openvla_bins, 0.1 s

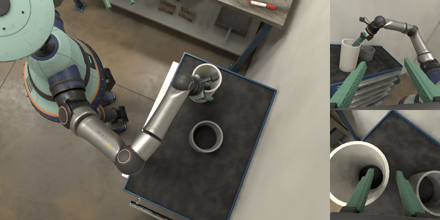R 169 -71 1037, 49 6 87, 20 96 -17, 46. L -155 -367 918, 43 90 0, -78 37 -51, 80. Camera 2145, 1 -18 -98

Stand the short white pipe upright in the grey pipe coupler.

130 128 133 128 128 128 147 128 128 128 128 128 128 255
